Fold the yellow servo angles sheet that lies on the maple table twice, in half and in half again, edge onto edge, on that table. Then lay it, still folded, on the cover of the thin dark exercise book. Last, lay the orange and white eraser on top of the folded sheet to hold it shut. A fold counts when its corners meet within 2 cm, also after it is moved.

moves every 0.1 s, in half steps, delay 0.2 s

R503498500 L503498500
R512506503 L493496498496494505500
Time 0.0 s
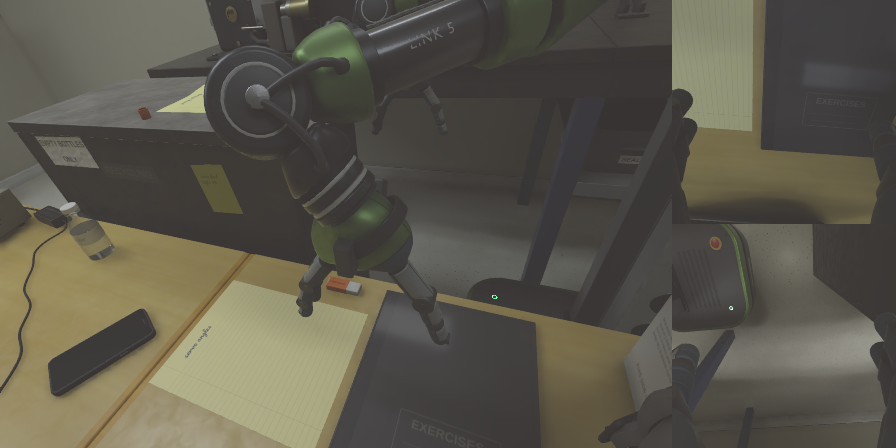C537 R532576433500600500408500539126t500425646i512574647m488574647e598496451 L500576310500600500592500461126t500575645i512426647m488426647e563499344

R528518504500500497500 L477490492491484514500
R556538508501502494500 L455484486485470526500
R583554511501504492500 L436476477479456535500
R611570515503504490500 L424468471475444543500
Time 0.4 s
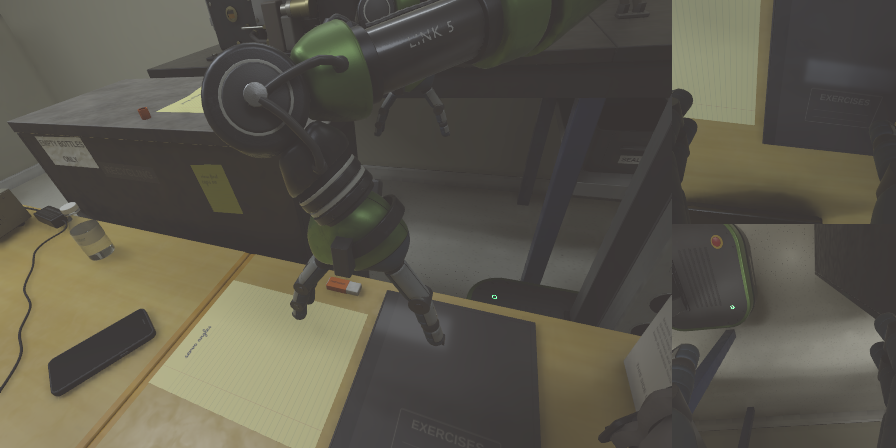C537 R535579434501600500408501539126t500425646i512574647m488574647e600497451 L497576308494600496595504468126t500575645i512426647m488426647e563499344

R629578517503504490500 L422460468476436548500
R635578517502504489500 L425454469477432549500
R632572517502504489500 L430450469480430547500
R612558514503504490500 L439448471484428546500
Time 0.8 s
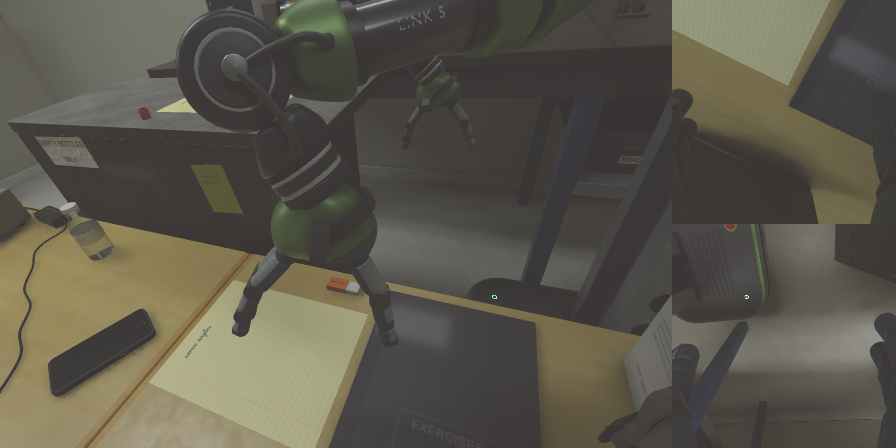C537 R555591436507600502409506541126t500425646i512574647m488574647e613501453 L483570303474594476596527499126t500575645i512426647m488426647e562498344

R588544512502502493500 L447448475488428544500
R556526508502502496500 L455448476492426543500
R531514505 L460446480494424542500
L468446484498424541500
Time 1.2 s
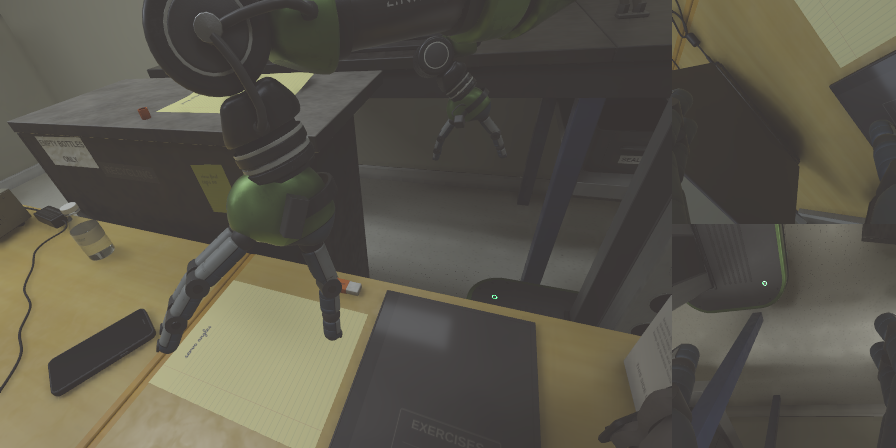C537 R571599438512599503410510543126t500425646i512574647m488574647e622502454 L473561298465583456579551533126t500575645i512426647m488426647e560498343

L473448490502422540500
L479452495506422538500
L483452500510422537500
L488456507513422535500
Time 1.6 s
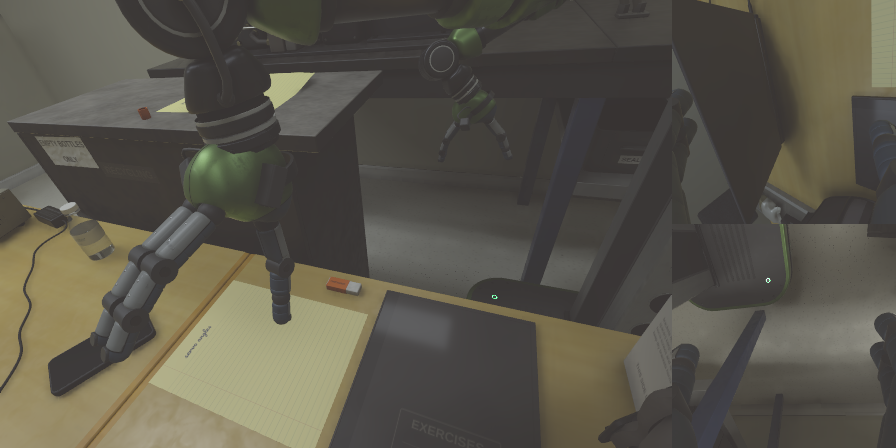C537 R572600438512599503410510543126t500425646i512574647m488574647e623502454 L468553295470575441544565562126t500575645i512426647m488426647e559497343

L491458512519422533500
R503498500 L493462520523424531500
L495464526524424529500
L493466535529424529500
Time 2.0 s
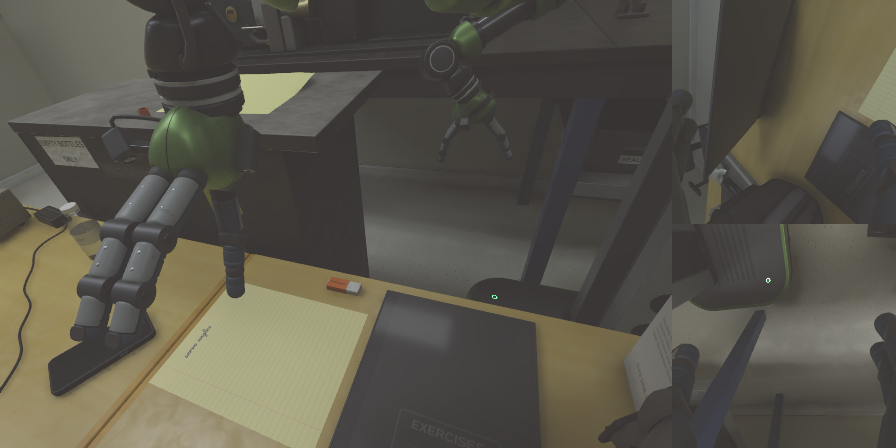C537 R572600438512599503410510543126t500425646i512574647m488574647e623502454 L466546296483577438500563578126t500575645i512426647m488426647e558497343

L492466540532424526500
L491466549538426524500
L490464557541428522500
L487464564545430521500
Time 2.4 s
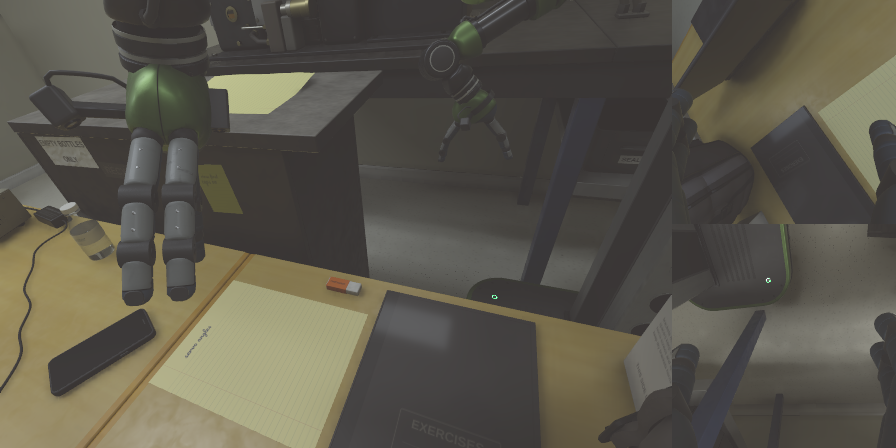C537 R572600438512599503410510543126t500425646i512574647m488574647e623502454 L464541303496585448457546578126t500575645i512426647m488426647e556496343

L484462569549430519500
L482460573552432516500
L478456578553436515500
L480456574549444513500
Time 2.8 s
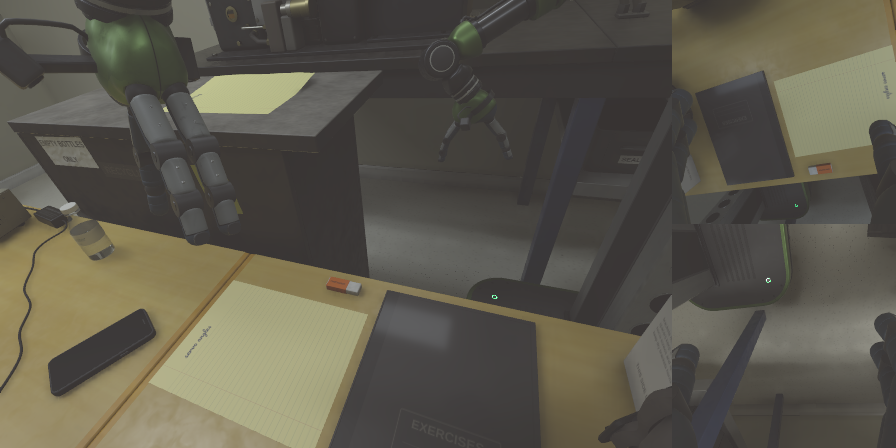C537 R572600438512599503410510543126t500425646i512574647m488574647e623502454 L461535314502596472424520562126t500575645i512426647m488426647e555496343

L484460562542456509500
L489472543529470506500
L495484524
hold
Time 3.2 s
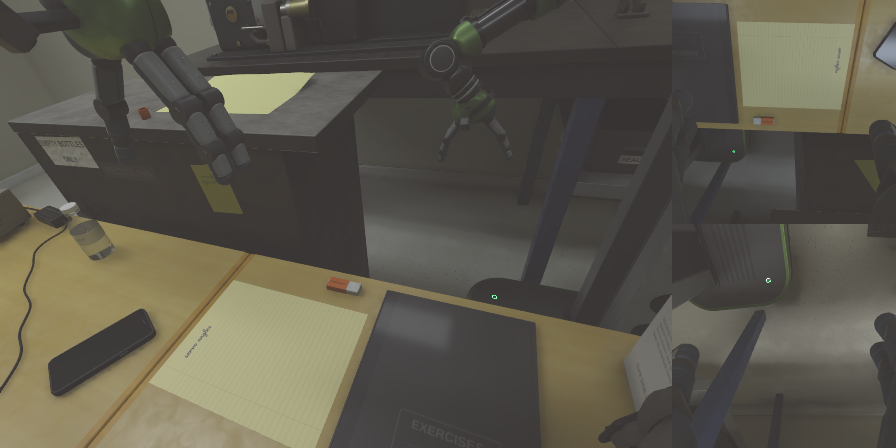C537 R572600438512599503410510543126t500425646i512574647m488574647e623502454 L458529325501600497409502541126t500575645i512426647m488426647e554495343

hold
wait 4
R504500502 L506496501
L507496502
R504498502
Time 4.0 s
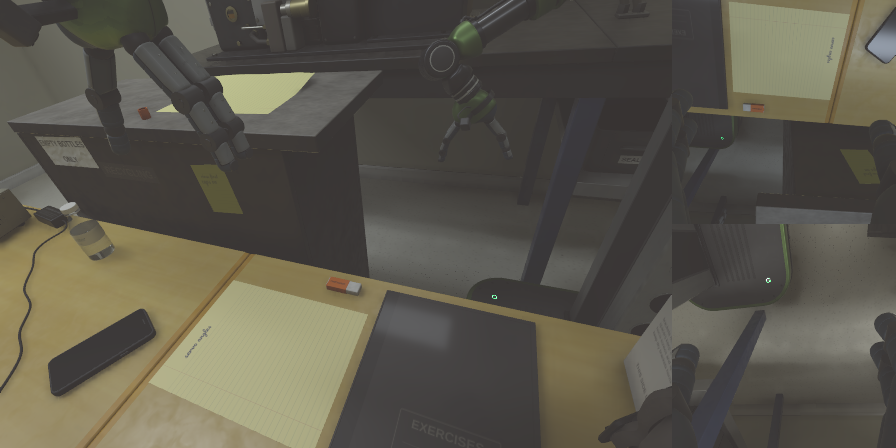C537 R572600438512599503410510543126t500425646i512574647m488574647e623502454 L458529327500600500408500539126t500575645i512426647m488426647e554495343

L506498501
hold
hold
hold
Lt500502499i500498499m500498499
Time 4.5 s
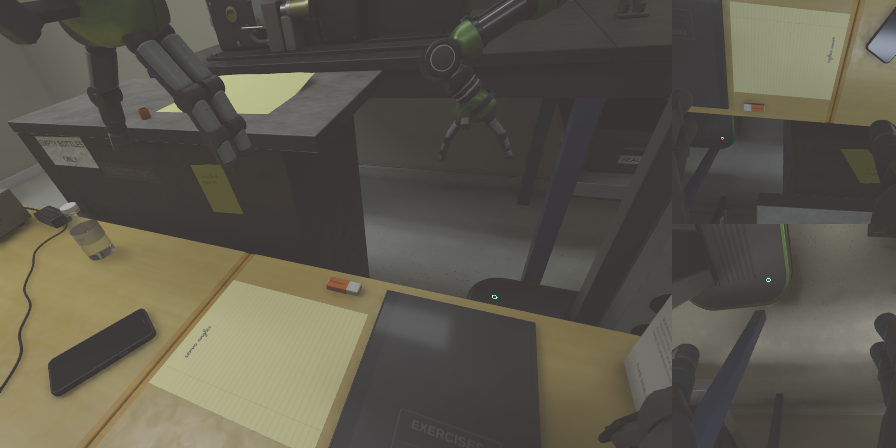C537 R572600439512599503410510543126t500425646i512574647m488574647e623502454 L458529327500600500408500539126t500575645i512426647m488426647e554495343

Lt500510495i500490495m500490495
Lt500520488i500480489m500480489
Lt500524483i500475484m500475484
Lt500519486i500480486m500480486
Lt500511491
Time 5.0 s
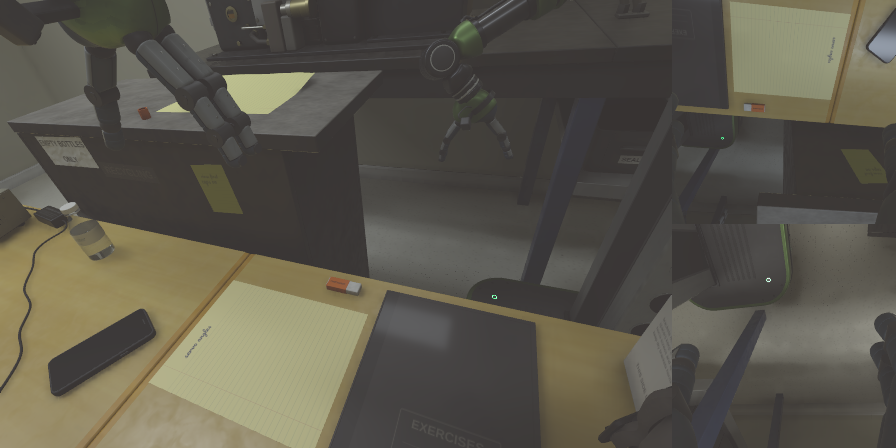C537 R572600439512599503410510543126t500425646i512574647m488574647e623502454 L458529327500600500408500539126t500592636i512409638m488409638e554495343

hold
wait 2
R503502500 L503500500
R503510500e496510501 L503508500e500510500
R503520500e496522501 L504518502e500522500
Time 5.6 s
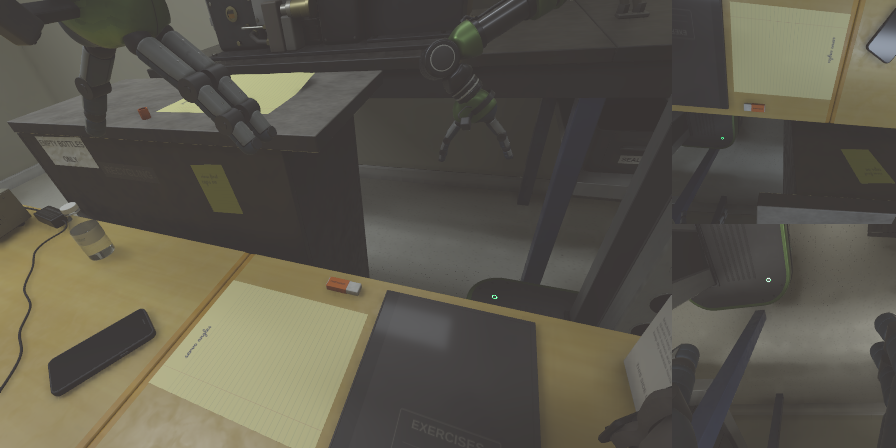C537 R572600439512599503410510543126t500425646i512574647m488574647e623502454 L458529327500600500408500539126t500603627i512398629m488398629e554495343

R501534502e497536500 L504532502e500536500
R501544502e497546500 L501542502e498546501
R501556502e494552499 L501554502e500552500
R503566500e489554498 L501564502e501556502
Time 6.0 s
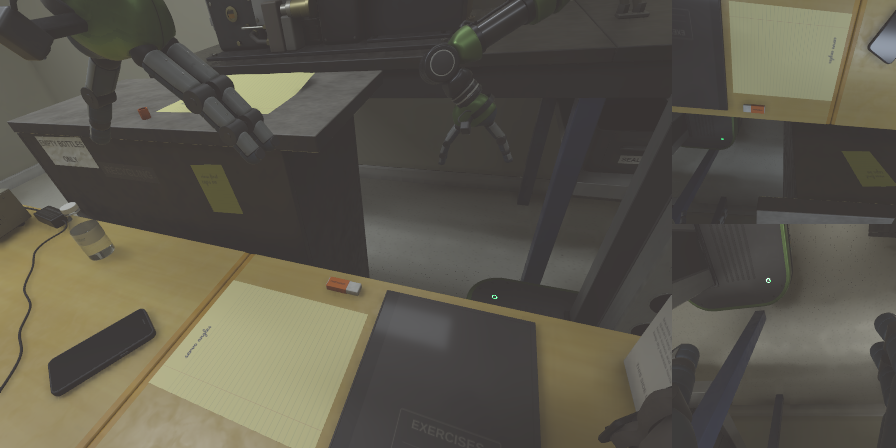C537 R572604439512599503410510543126t500425646i512574647m488574647e623507454 L458532327500600500408500539126t500603627i512398629m488398629e555500343

R503564500e492554499 L503560500e501556502
R503558500e494554499 L503556500e500554500
R504552502e497554500 L503552500e500554500
R504552502e497552500 L504552502e500554500
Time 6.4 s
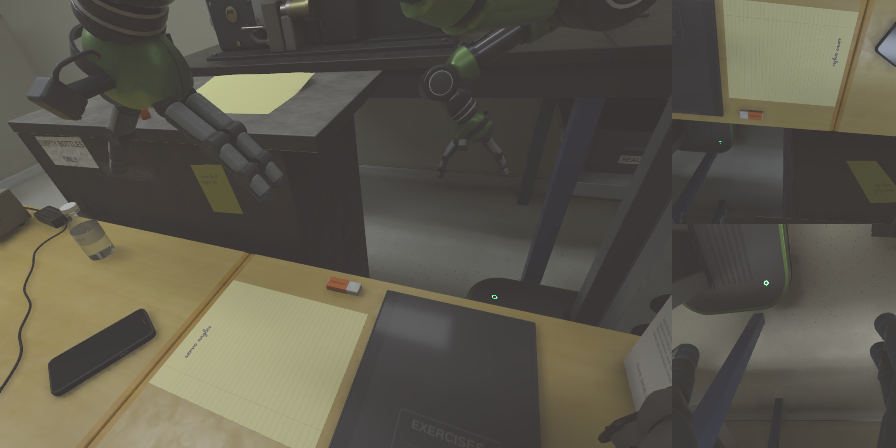C537 R572614439512599503410510543126t500425646i512574647m488574647e622516454 L458543327500600500408500539126t500603627i512398629m488398629e555509343

R503552500e497552500 L504550502e500552500
R503550500e497552500 L504548502e500552500
R501552502e496552501 L503550500e500552500
R501550502e497552500 L503550500e500552500
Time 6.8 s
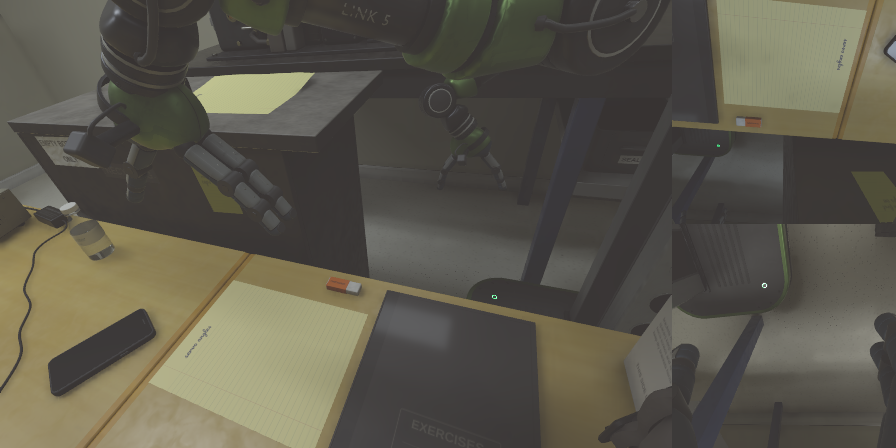C537 R572623439512599503410510543126t500425646i512574647m488574647e622525454 L458552327500600500408500539126t500603627i512398629m488398629e555518343

R501550502e497552500 L503548500e497552500
R503548500500500500500e500552500 L503546500e497552500
R503550500e497552500 L503548500e497552500
R503550500e497552500 L501548502e498552501
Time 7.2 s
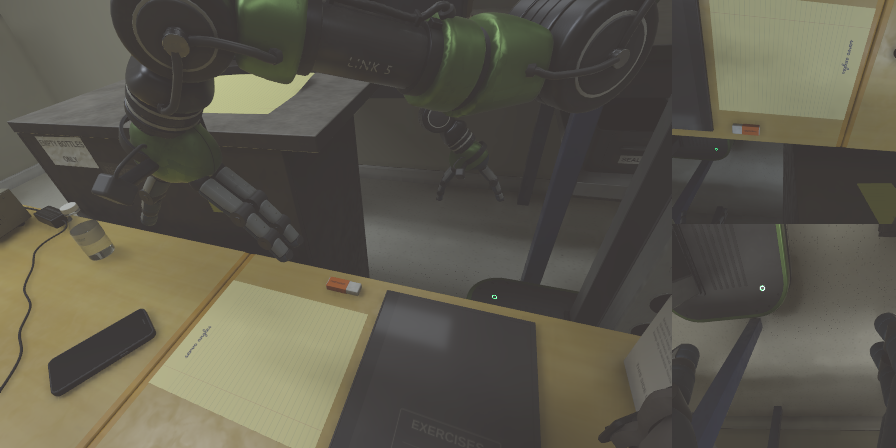C537 R572632439512599503410510543126t500425646i512574647m488574647e622533454 L458560327500600500408500539126t500603627i512398629m488398629e555527343

R503552500e497552500 L501550502e500552500
R501552502e497552500 L501550502e500552500
R501550502e497552500 L503550500e500552500
R500550500e497552500 L503550500e500552500
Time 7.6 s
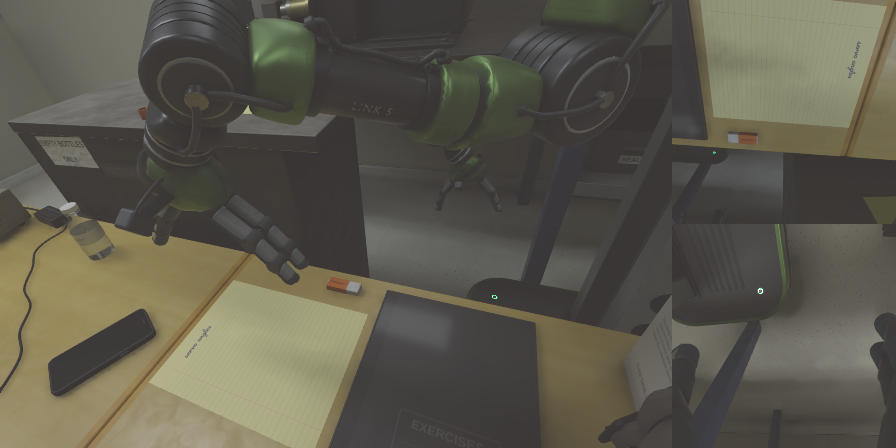C537 R572640439513599503410510543126t500425646i512574647m488574647e622542454 L458569327500600500408500539126t500603627i512398629m488398629e555535343

R502550499e497552500 L503550500e500552500
R503552500e497552500 L503550500e500552500
R503552500e498552501 L503548500e500552500
R501548502e500552500 L504546502e500552500
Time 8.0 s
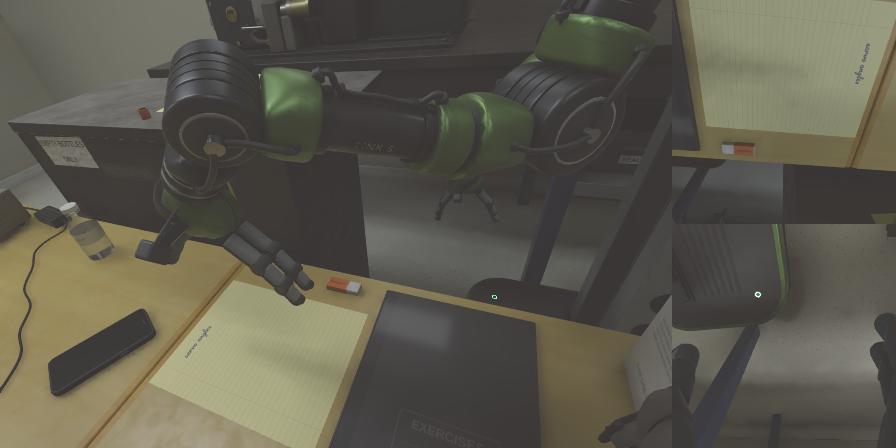C537 R572649439513599503410510543126t500425646i512574647m488574647e622550454 L458578327500600500408500539126t500603627i512398629m488398629e555544343

R501542502e506554501 L504540502e497552500
R501532502e508548501 L501530502e497544500
R503520500e506532501 L501518502e496530498
hold
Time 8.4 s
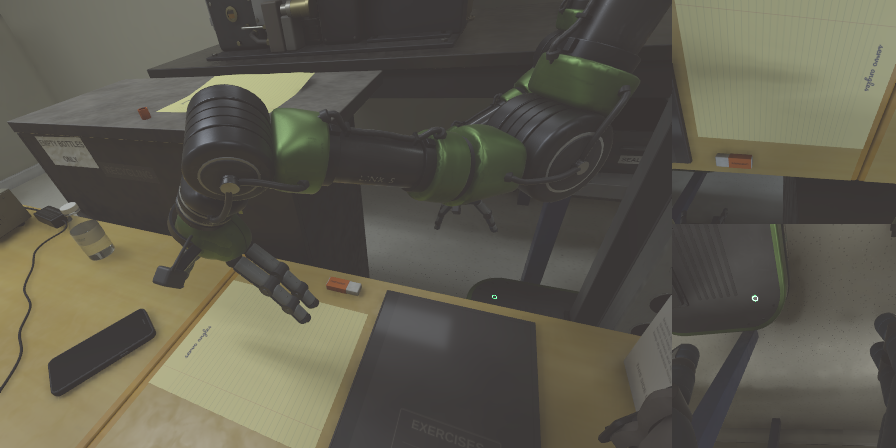C537 R572657439513599503410510543126t500425646i512574647m488574647e623559454 L458585327500600500408500539126t500603627i512398629m488398629e555552343

hold
hold
L503502500
L504524499
L507550500
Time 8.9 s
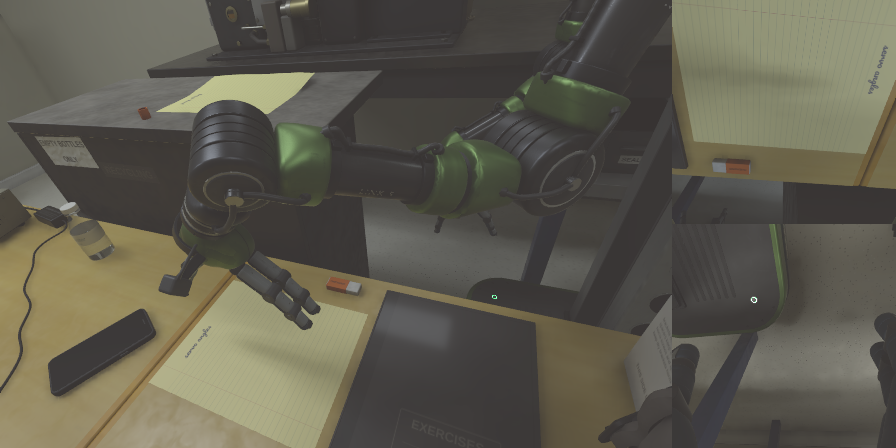C537 R572658439513599503410510543126t500425646i512574647m488574647e623561454 L458587327500600500408500539126t500603627i512398629m488398629e554554343

L509586498
L510608500
L510608500
L509594498
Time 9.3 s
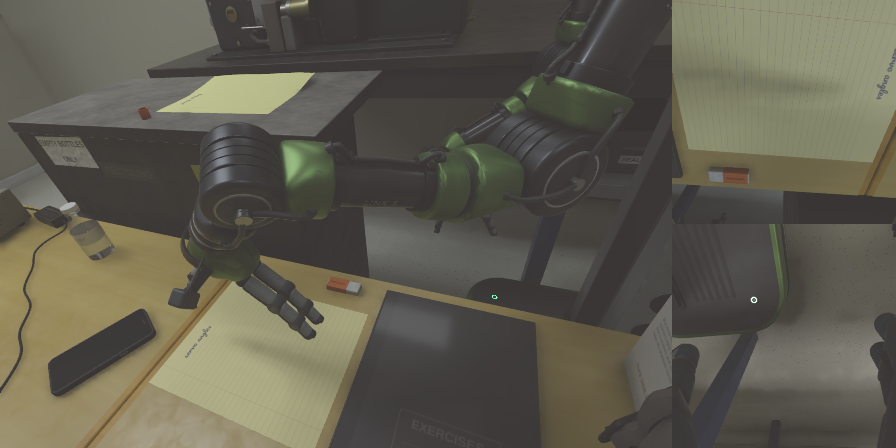C537 R572658439513599503410510543126t500425646i512574647m488574647e623561454 L459596327500600500408500539126t500603627i512398629m488398629e557555344

L507574500
L506558501
L503540500
L503530500
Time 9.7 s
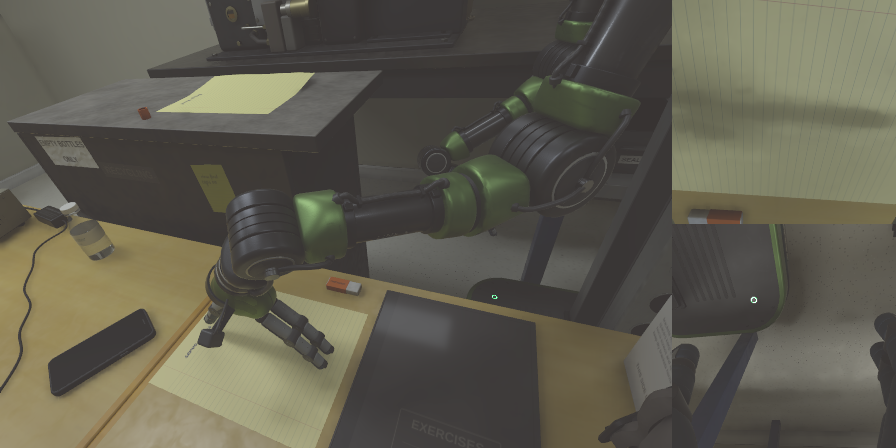C537 R572658439513599503410510543126t500425646i512574647m488574647e623561454 L460612326501600500408500539126t500603627i512398629m488398629e559556344

L503522500
L503518500
L503518500
hold
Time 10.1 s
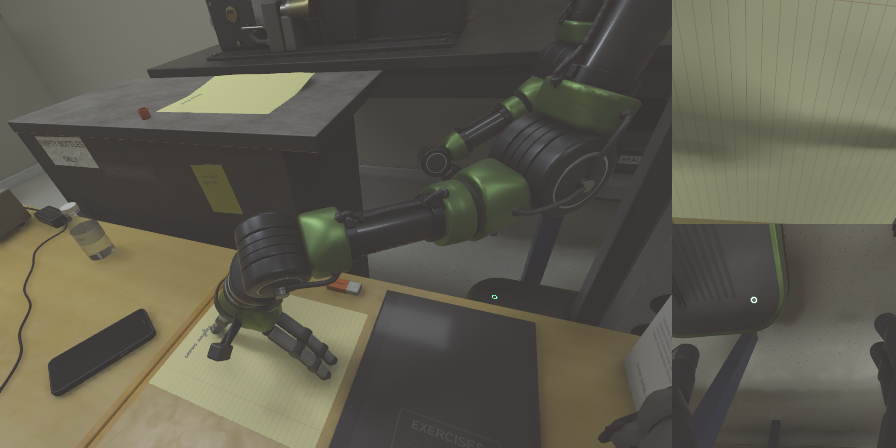C537 R572658439513599503410510543126t500425646i512574647m488574647e623561454 L460616326500600500408500539126t500603627i512397628m488397628e558556344

hold
hold
L504506499t500499501
L504498499t500496503i500503503m500503503
L504496499t500493506i500506505m500506505
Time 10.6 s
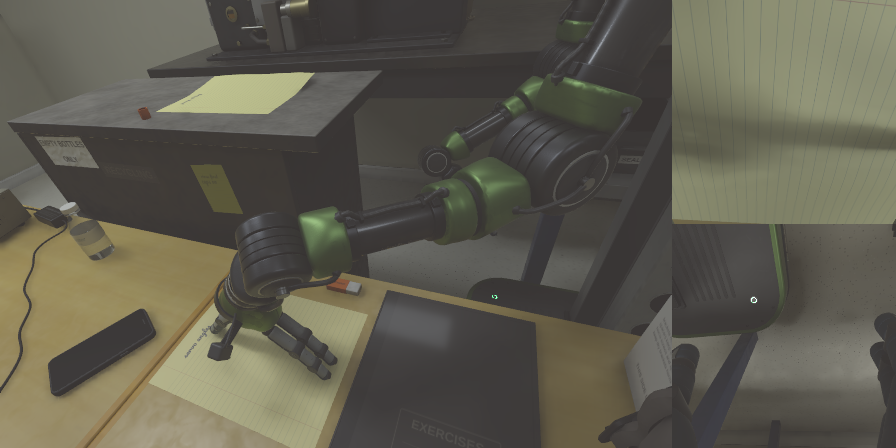C537 R572659439512599503410510543126t500425646i512574647m488574647e623561454 L459616326500600500408500539126t500603626i512397628m488397628e558555344

L504494499t500491507i500507506m500507506
L506494501i500507506m500508506
L504494502t500493505i500506504
L504496502t500494505i500505504m500506504
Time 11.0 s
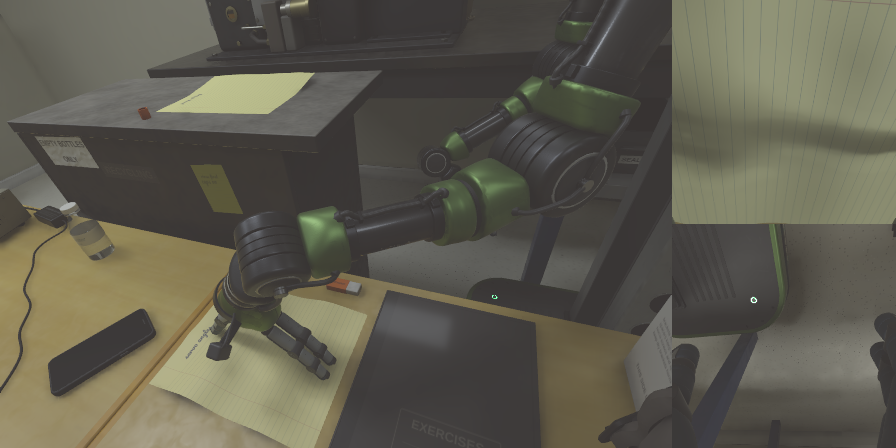C537 R572659439513599503410510543126t500425646i512574647m488574647e623561454 L459616326500600500408500539126t500599630i512400631m488400631e559556344

L503496500t500494504i500505503m500505503
L503496500t500494504i500505503m500505503
L503496500
L504496502t500495503i500504502m500504502
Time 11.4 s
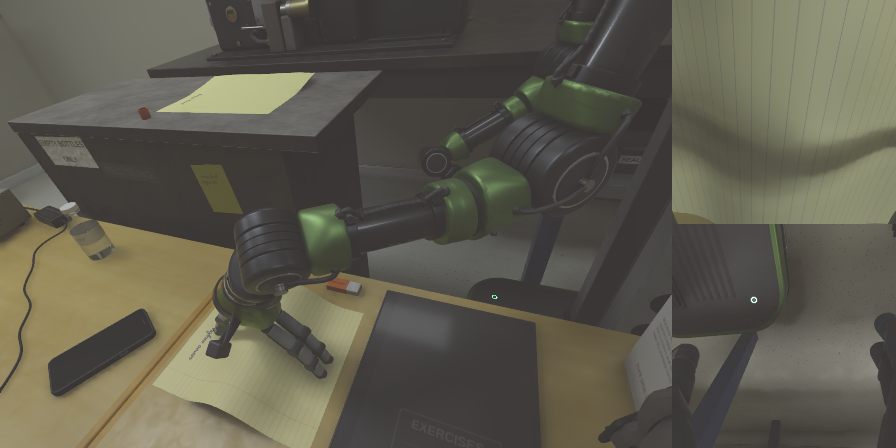C537 R572659439513599503410510543126t500425646i512574647m488574647e623561454 L460615326500600500408500539126t500595633i512405634m488405634e559556344

L504494502500500500500t500491505i500508504m500508504
L504494502t500491505i500508504m500508504
L503494500t500488507i500511506m500511506
L503494500t500490505
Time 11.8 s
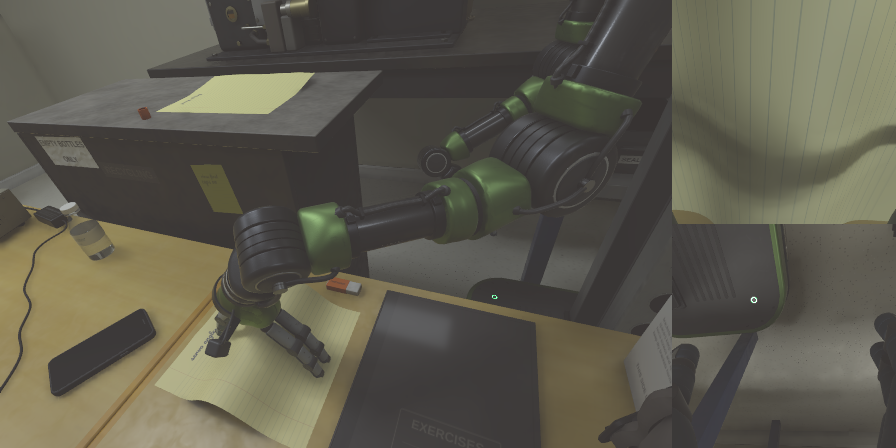C537 R572659439513599503410510543126t500425646i512574647m488574647e623561454 L460614326500600500408500539126t500589636i512410637m488411637e559556344

Li500507504m500507504
L503496500t500492504i500507503m500507503
hold
L503496500t500492504i500508504m500508504
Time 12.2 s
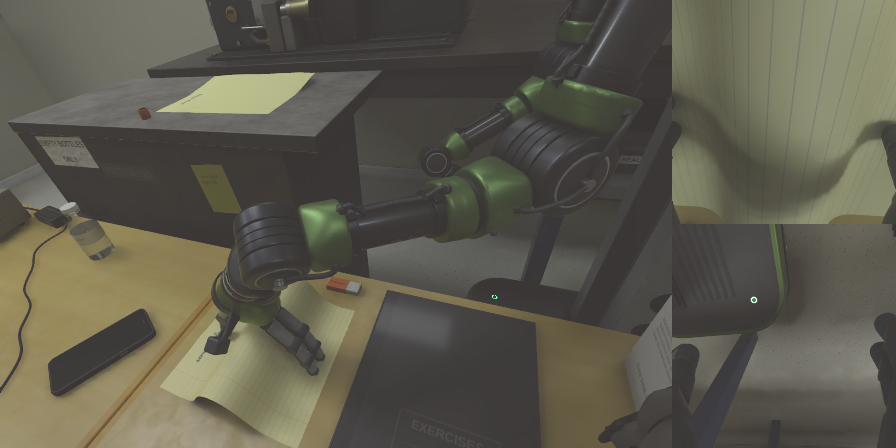C537 R572659439513599503410510543126t500425646i512574647m488574647e623561454 L460613326500600500408500539126t500581641i512418641m488418641e559556344

Lt500487506i500511506m500511506
L503498500t500484507i500514507m500514507
L503498500t500486504i500513504m500513504
Lt500492502i500509502m500509502
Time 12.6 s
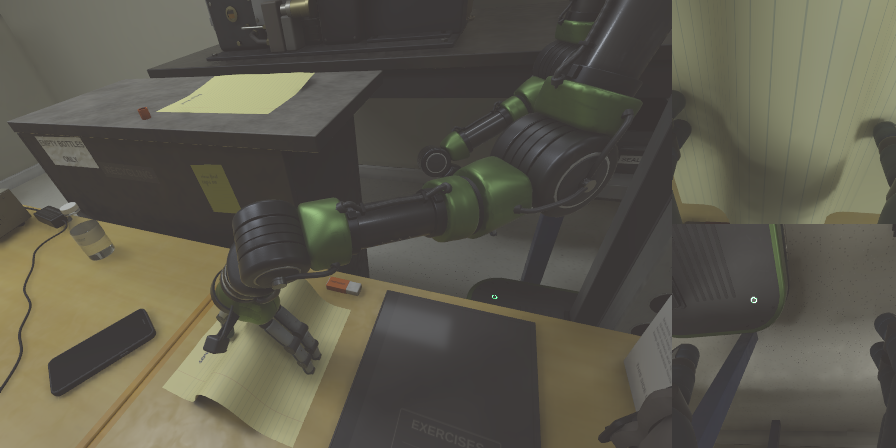C537 R572659439513599503410510543126t500425646i512574647m488574647e623561454 L460612326499600500408499539126t500574645i512425645m488425645e559556344

Lt500497500i500504500m500504500
Lt500504498i500497499m500497499
Lt500500499i500501500m500501500
Lt500495501i500504501m500504501
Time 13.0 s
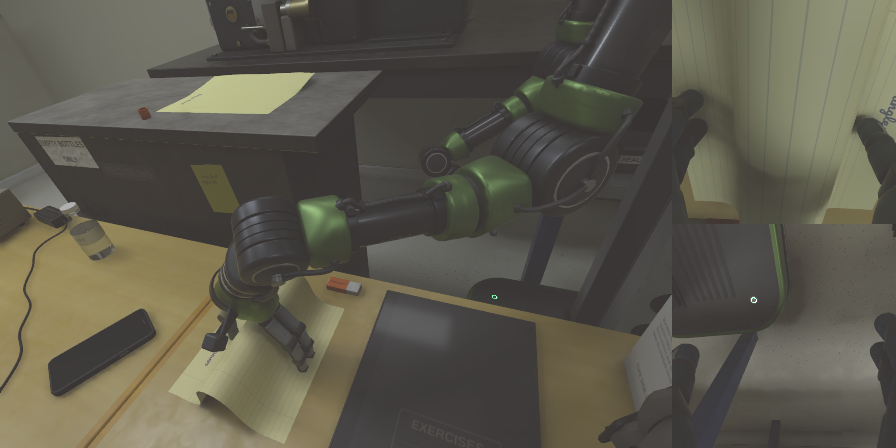C537 R572659439513599503410510543126t500425646i512574647m488574647e623561454 L460611326499600500408499539116t500566647i512433647m488433647e559556344

L503502500t500490502i500508502m500509502
Lt500489503i500509502m500509502
Lt500490502m500508502
Lt500492501i500507501m500507501
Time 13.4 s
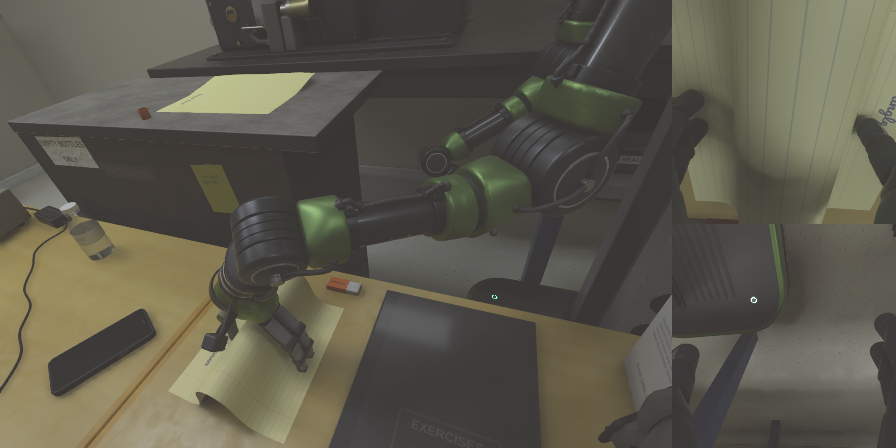C537 R572659439513599503410510543126t500425646i512574647m488574647e623561454 L460611326500600500408500539109t500562647i512436648m488436648e559556344

hold
Lt500495500i500505500m500506500
Lt500495500i500506500m500506500
Lt500495500m500506500
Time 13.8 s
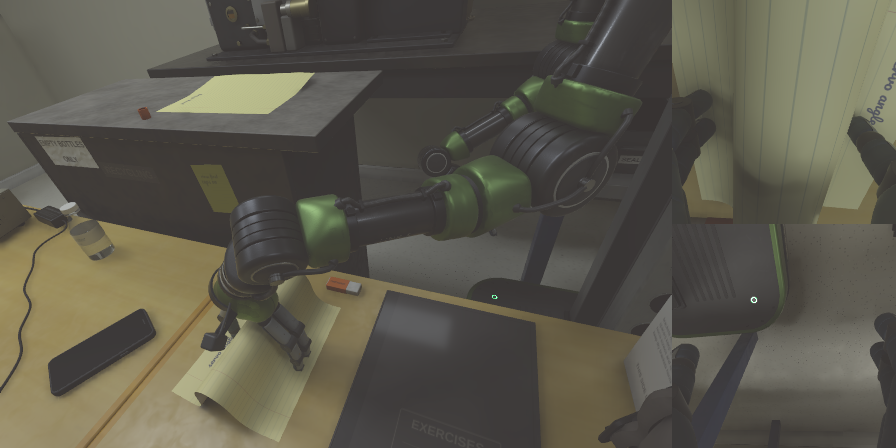C537 R572659439513599503410510543126t500425646i512574647m488574647e623561454 L459611326500600500408500539099t500556648i512440648m488440648e559556344

L504504502t500494500i500506500m500506500
Lt500494499i500506500m500506500
Lt500494499i500506500m500506500
Lt500494499i500507500m500507500
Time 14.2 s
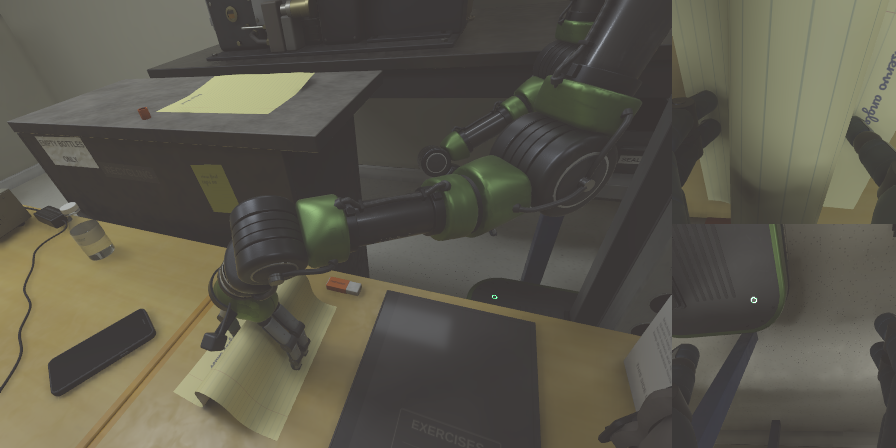C537 R572659439513599503410510543126t500425646i512574647m488574647e623561454 L459611326500600500408500539090t500552647i512444648m488445648e559556344

Lt500493500i500508500m500508500
L503502500t500493499i500509499m500509499
Lt500492499i500510499m500510499
Lt500492498i500509499m500509499
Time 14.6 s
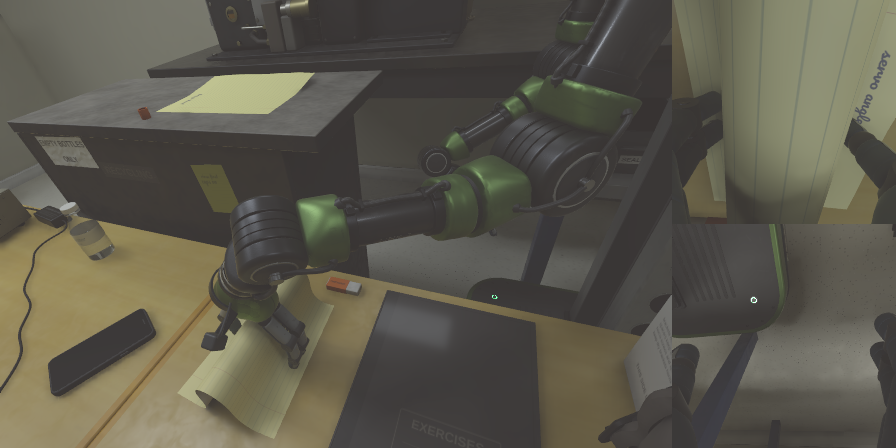C537 R572659439513599503410510543126t500425646i512574647m488574647e623561454 L460611326500600500408500539078t500546646i512451647m488452647e559556344

Lt500494499i500507500m500507500
Lt500499500i500503500m500503500
Lt500505500i500499500m500498500
Lt500508500i500496500m500495500
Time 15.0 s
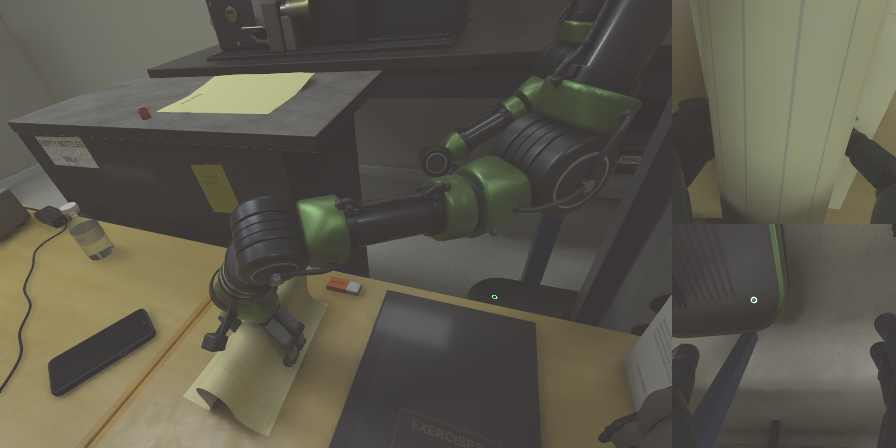C537 R572659439513599503410510543126t500425646i512574647m488574647e623561454 L460611326500600500408500539063t500539645i512458646m488459646e559556344

Lt500508500i500496500m500494500
Lt500507500i500495500m500494500
hold
Lt500503500m500496500
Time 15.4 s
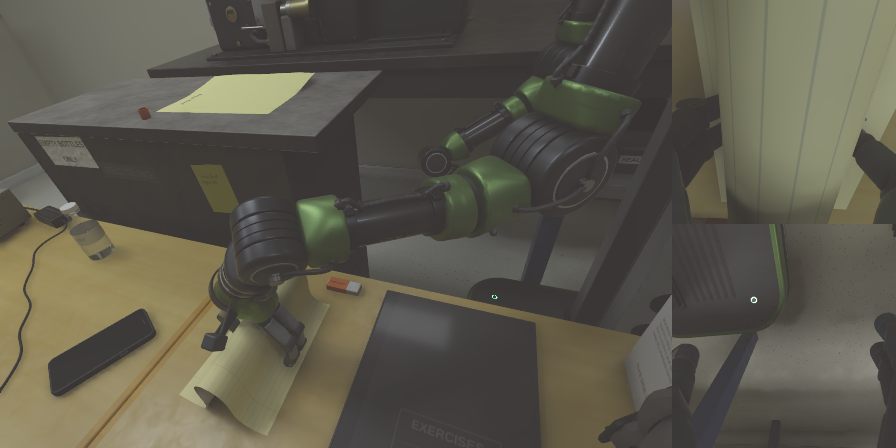C537 R572659439513599503410510543126t500425646i512574647m488574647e623561454 L460611326500600500408500539075t500547645i512455646m488455646e559556344

Lt500500501i500500501m500499500
Lt500494500i500504500m500504500
Lt500489500i500508500m500508500
Lt500486499i500510500m500511500
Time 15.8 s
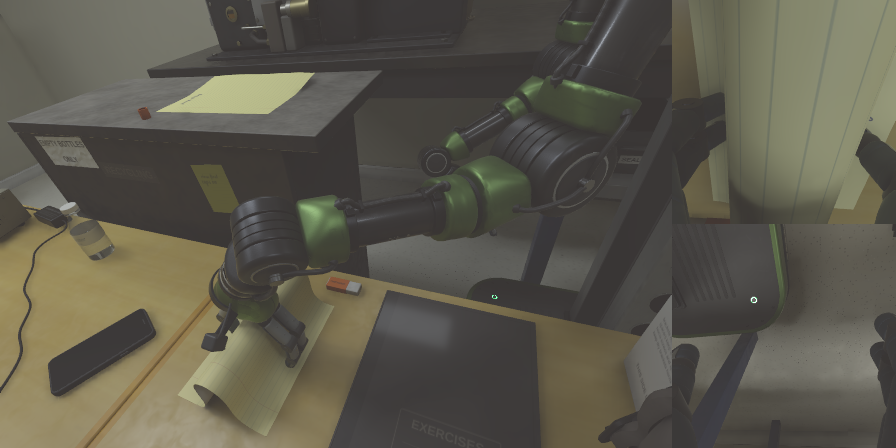C537 R572659439513599503410510543126t500425646i512574647m488574647e623561454 L460611326500600500408500539078t500549646i512453646m488453646e559556344

Lt500488499i500511500m500510500
Lt500491499i500510500m500509500
Lm500507500
Lt500499500i500503500m500503500
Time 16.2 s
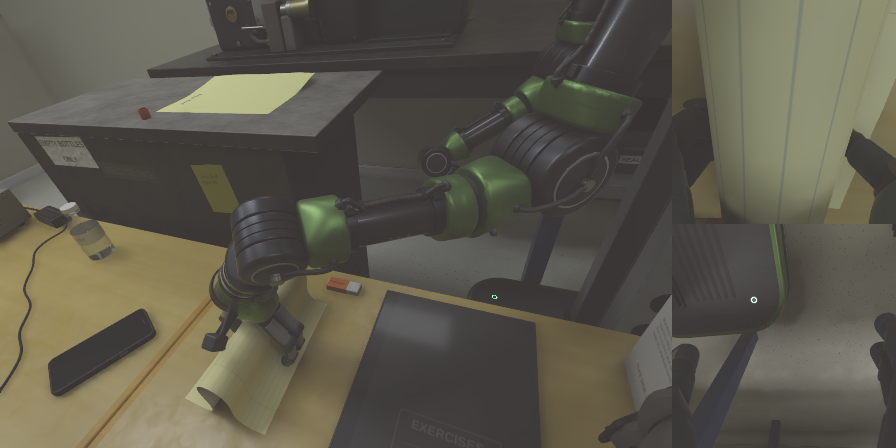C537 R572659439513599503410510543126t500425646i512574647m488574647e623561454 L460611326500600500408500539054t500534645i512463646m488464646e559556344

Lt500504501i500498500m500498500
Lt500507501i500495500m500495500
Lt500507501
Lt500506501i500495501m500495501
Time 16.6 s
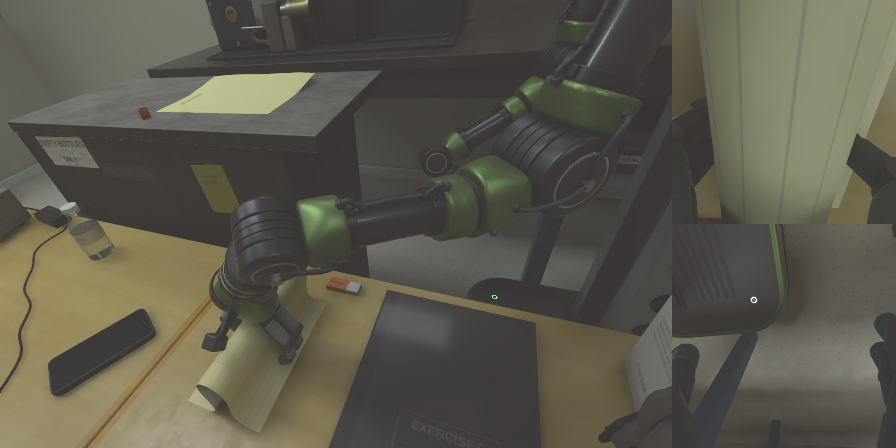C537 R572659439513599503410510543126t500425646i512574647m488574647e623561454 L460611326500600500408500539054t500536645i512465646m488465646e559556344

Lt500505501i500496501m500496501
hold
Lt500501500i500499500m500499500
Lt500495499i500504500m500504500
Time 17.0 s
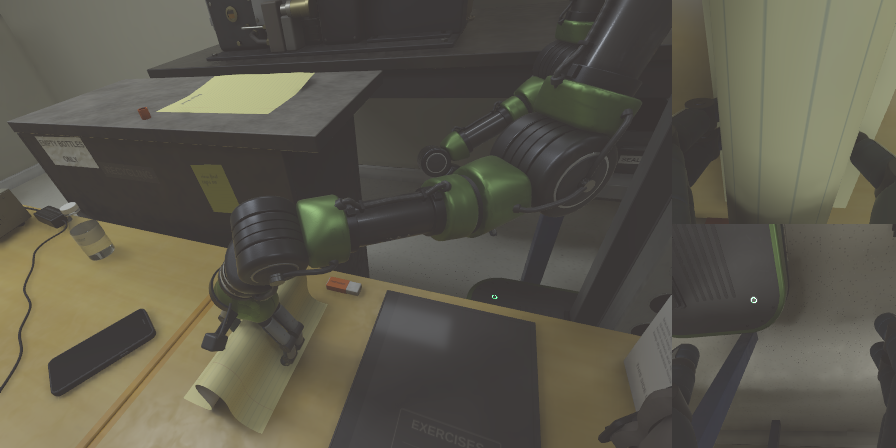C537 R572659439513599503410510543126t500425646i512574647m488574647e623561454 L460611326500600500408500539064t500542646i512461647m488461647e559556344

Lt500490498i500507499m500507499
Lt500487498i500510499m500510499
Lt500488498i500510499m500510499
Lt500491499i500509499m500509499
Li500507500m500507500
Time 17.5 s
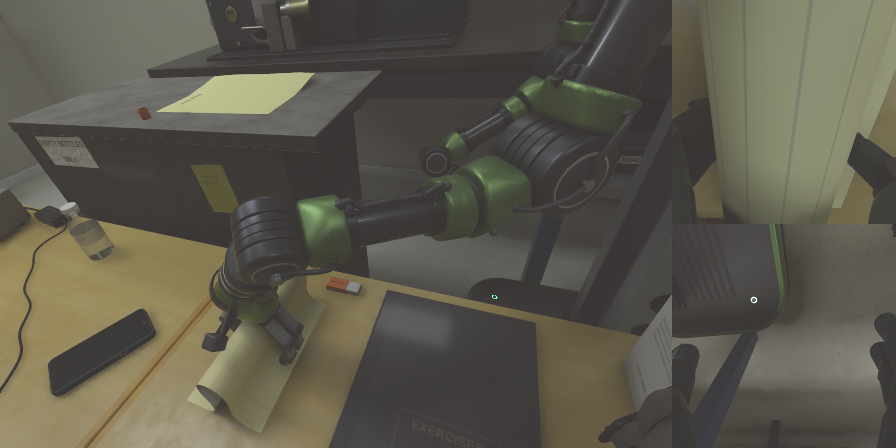C537 R572659439513599503410510543126t500425646i512574647m488574647e623561454 L460611326500600500408500539047t500532644i512467646m488468646e559556344

Li500504500m500504500
Lt500499501
Lt500501501i500500501m500500501
Lt500503502i500498501m500498501
